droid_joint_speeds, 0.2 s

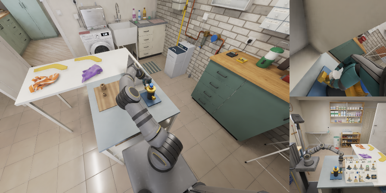R joints -23 62 -58 67 12 67 81, 559 -167 111, -3 0 -100, -16 -99 0, 14, tips 11 21 104, 14 57 105, 5 37 57. Torso joints 576. Base. Head -26 50. Camera 10 125 694, 58 -28 -77, -44 -90 0

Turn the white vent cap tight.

[-0.01, -0.91, 0.44, 1.13, -0.26, -1.67, -1.76, 0.80, 0.000, -0.022, 0.001, 0.005, 0.017, 0.000, 0.000, 0.000, 0.000, 0.000, 0.000, 0.000, 0.00, 0.00, 0.00]
